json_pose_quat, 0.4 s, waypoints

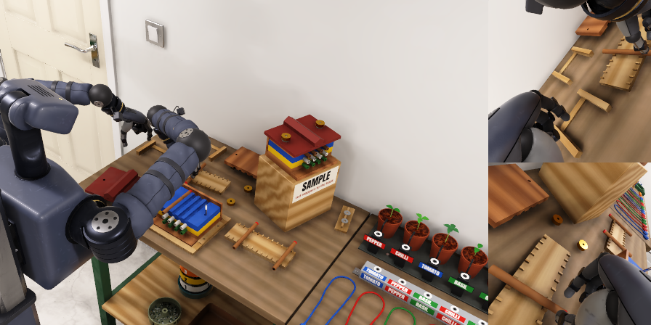R 570 -52 51, 0 0 -100, 11 -99 0, 9, tips 15 30 124, 15 64 125, 7 44 74, -10 40 66, -21 39 59. L 560 166 93, 0 0 -100, -90 43 0, 48, tips 15 -4 124, 15 -89 125, 7 -44 74, -10 -40 66, -21 -39 60. Base. Camera -501 -908 1153, 68 41 -61, 56 -83 7
{"right": {"position": [0.570, -0.052, 0.051], "rotation": [0.000, 0.998, 0.056, -0.001], "gripper": 0.009, "thumb": [0.015, 0.030, 0.124], "index": [0.015, 0.064, 0.125], "middle": [0.007, 0.044, 0.074], "ring": [-0.010, 0.040, 0.066], "little": [-0.021, 0.039, 0.059]}, "left": {"position": [0.560, 0.166, 0.093], "rotation": [0.000, 0.533, -0.846, 0.002], "gripper": 0.048, "thumb": [0.015, -0.004, 0.124], "index": [0.015, -0.089, 0.125], "middle": [0.007, -0.044, 0.074], "ring": [-0.010, -0.040, 0.066], "little": [-0.021, -0.039, 0.060]}, "base": [0.000, 0.000, 0.000]}

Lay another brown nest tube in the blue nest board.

{"right": {"position": [0.568, -0.052, 0.031], "rotation": [0.000, 0.998, 0.057, -0.001], "gripper": 0.008, "little": [-0.021, 0.039, 0.060]}, "left": {"middle": [0.007, -0.044, 0.075]}}
